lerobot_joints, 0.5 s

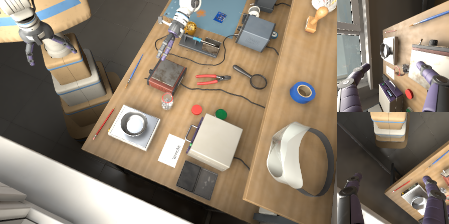R joints 121 -15 -89 87 -84 30 104, 282 34 256, 0 0 -100, 0 100 0, 126, tips 0 -74 146, 0 74 147. L joints -24 72 32 97 -64 32 48, 363 421 175, 48 -70 -53, -43 35 -84, 100, tips 0 59 147, 0 -57 147. Torso joints 566. Camera 875 208 890, -35 18 -92, 38 92 4
{"right_j1.pos": 120.9, "right_j2.pos": -15.0, "right_j3.pos": -89.4, "right_j4.pos": 86.9, "right_j5.pos": -83.6, "right_j6.pos": 29.7, "right_j7.pos": 103.7, "right_grip.pos": 100, "right_thumb_x.pos": 0.0, "right_thumb_y.pos": -74.4, "right_thumb_z.pos": 146.1, "right_index_x.pos": 0.0, "right_index_y.pos": 73.6, "right_index_z.pos": 146.7, "left_j1.pos": -23.8, "left_j2.pos": 71.7, "left_j3.pos": 31.7, "left_j4.pos": 97.3, "left_j5.pos": -64.2, "left_j6.pos": 31.9, "left_j7.pos": 48.4, "left_grip.pos": 79, "left_thumb_x.pos": 0.0, "left_thumb_y.pos": 59.4, "left_thumb_z.pos": 146.6, "left_index_x.pos": 0.0, "left_index_y.pos": -57.3, "left_index_z.pos": 147.1, "t1.pos": 566.4}

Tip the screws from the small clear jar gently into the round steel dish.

{"right_j1.pos": 121.0, "right_j2.pos": -15.0, "right_j3.pos": -89.4, "right_j4.pos": 86.8, "right_j5.pos": -83.6, "right_j6.pos": 29.7, "right_j7.pos": 103.7, "right_grip.pos": 100, "right_thumb_x.pos": 0.0, "right_thumb_y.pos": -74.4, "right_thumb_z.pos": 146.1, "right_index_x.pos": 0.0, "right_index_y.pos": 73.6, "right_index_z.pos": 146.8, "left_j1.pos": -15.7, "left_j2.pos": 61.6, "left_j3.pos": 28.2, "left_j4.pos": 97.6, "left_j5.pos": -61.9, "left_j6.pos": 21.0, "left_j7.pos": 92.9, "left_grip.pos": 68, "left_thumb_x.pos": 0.0, "left_thumb_y.pos": 49.3, "left_thumb_z.pos": 147.0, "left_index_x.pos": 0.0, "left_index_y.pos": -48.0, "left_index_z.pos": 147.7, "t1.pos": 566.1}
